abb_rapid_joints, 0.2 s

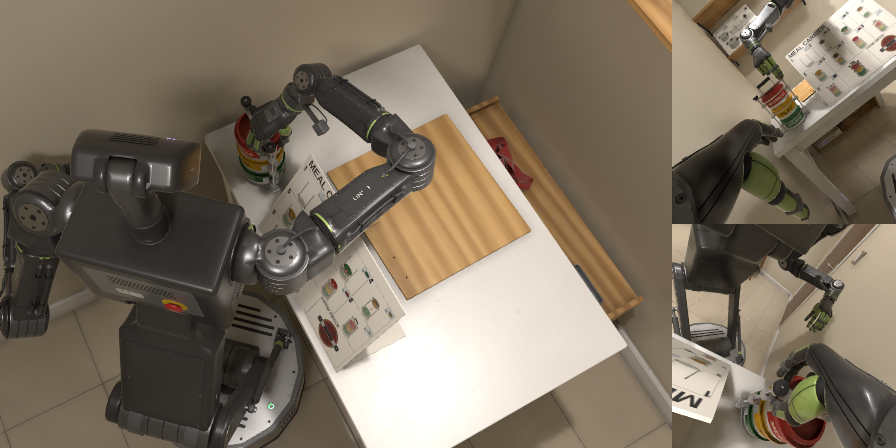R joints 89 38 -99 97 124 -68 -77, 393 -86 227, 0 1 -100, -58 81 1, 32, tips 15 23 124, 24 70 126, 6 71 126, -10 41 63, -22 39 56. L joints -35 12 38 132 86 -85 -66, 233 251 144, 21 -31 -93, -55 75 -37, 96, tips 15 12 123, 21 -106 124, 4 -106 125, -13 -107 122, -28 -104 102. Torso joints 473. Base. Camera -356 -372 1650, 39 6 -92, 24 -97 4
T_ROB_R: MoveAbsJ [88.6,38.2,-98.9,97.1,124.4,-68.2,-76.9], vmax, fine, tool0;
T_ROB_R: g_MoveTo 32.1;
T_ROB_R: Set_thumb [15.1,23.2,124.4];
T_ROB_R: Set_index [23.5,70.1,125.9];
T_ROB_R: Set_middle [6.4,70.5,125.7];
T_ROB_R: Set_ring [-10.3,41.0,63.4];
T_ROB_R: Set_little [-21.8,39.0,56.1];
T_ROB_L: MoveAbsJ [-34.5,12.2,37.9,132.1,85.8,-84.6,-66.4], vmax, fine, tool0;
T_ROB_L: g_MoveTo 96.0;
T_ROB_L: Set_thumb [15.1,12.0,123.1];
T_ROB_L: Set_index [21.1,-105.7,124.2];
T_ROB_L: Set_middle [4.0,-106.2,125.3];
T_ROB_L: Set_ring [-12.5,-106.9,121.5];
T_ROB_L: Set_little [-28.1,-104.4,102.2];
Set_torso [473.1];
Set_base [0.0,0.0,0.0];

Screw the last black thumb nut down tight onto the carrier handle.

T_ROB_R: MoveAbsJ [87.4,30.7,-97.5,88.9,125.6,-82.6,-95.2], vmax, fine, tool0;
T_ROB_R: g_MoveTo 31.9;
T_ROB_R: Set_thumb [15.3,23.3,124.4];
T_ROB_R: Set_index [23.5,70.0,126.0];
T_ROB_R: Set_middle [6.4,70.4,125.8];
T_ROB_R: Set_ring [-10.3,41.0,65.4];
T_ROB_R: Set_little [-21.0,39.5,57.1];
T_ROB_L: MoveAbsJ [-34.6,12.1,37.7,131.8,85.7,-84.5,-66.8], vmax, fine, tool0;
Set_torso [475.1];
Set_base [-0.2,0.1,0.0];
